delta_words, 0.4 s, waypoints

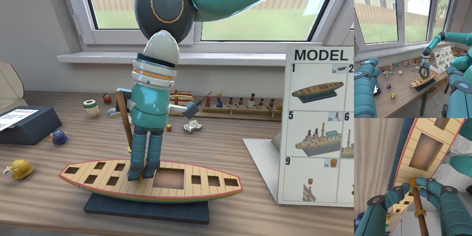R -70 206 161, -24 95 -21, 34 -13 -93, 11, tips 0 -14 145, 12 13 146, -12 16 146. L -391 -142 -50, 63 11 77, 77 1 -64, 126, tips 0 75 145, 12 -74 147, -12 -74 147. Base. Head -20 33. Camera 291, 0 55 84, 100 0 0

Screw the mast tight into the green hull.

R right 1 near 1 cw 40 close 11t500512495i500491497m500491497 L down 1 tipaway 0 B500500500
